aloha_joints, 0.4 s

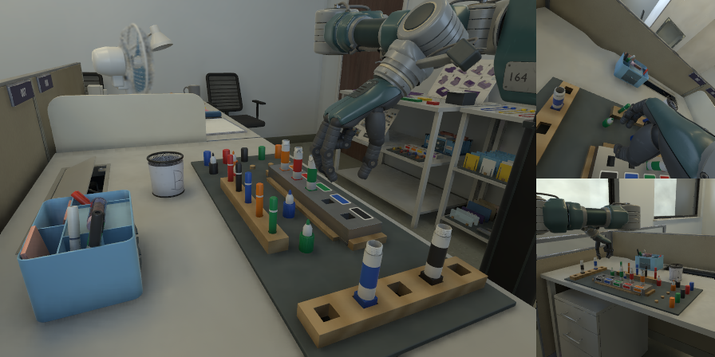R joints 88 22 -93 106 -130 94 -79, 544 24 141, 0 0 -100, 96 -29 0, 36, tips 15 22 125, 24 72 125, 7 73 125, -10 40 66, -22 39 59. Torso joints 623. Base. Camera 840 393 304, -38 -85 -36, -92 40 3
[1.530, 0.383, -1.631, 1.842, -2.261, 1.635, -1.387, 0.38, 0.015, 0.022, 0.125, 0.024, 0.072, 0.125, 0.007, 0.073, 0.125, -0.010, 0.040, 0.066, -0.022, 0.039, 0.059, 0.623, 0.000, 0.000, 0.000]

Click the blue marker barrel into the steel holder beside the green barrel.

[1.531, 0.116, -1.628, 1.520, -2.251, 1.597, -1.430, 0.38, 0.015, 0.022, 0.125, 0.024, 0.073, 0.126, 0.007, 0.072, 0.125, -0.010, 0.040, 0.066, -0.021, 0.039, 0.060, 0.623, 0.000, 0.000, 0.000]
